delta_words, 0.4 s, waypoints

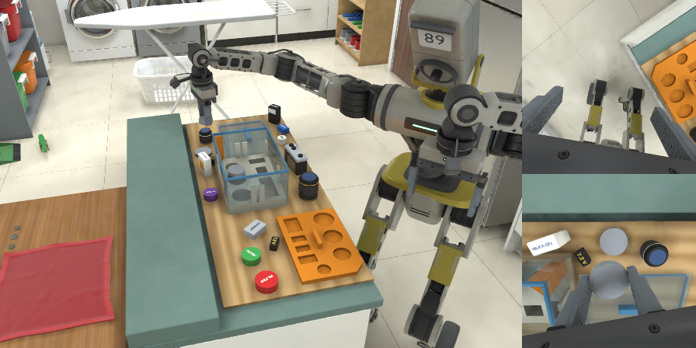R -192 721 1379, 0 100 0, -44 0 90, 45. L 353 589 761, 0 100 0, -83 0 56, 110. Base. Camera 871, -1 56 83, 100 2 0

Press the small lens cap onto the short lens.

R left 16 down 60 away 88 tipaway 0 close 13 L right 0 B500500500
